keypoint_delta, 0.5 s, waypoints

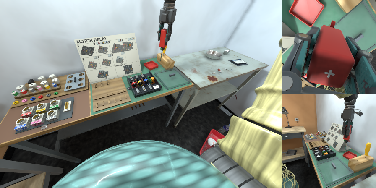R 156 216 712, 0 100 0, 80 0 -60, 42. Camera 482, 0 74 67, 100 0 0

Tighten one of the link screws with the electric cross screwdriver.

R421510429497500467502500533
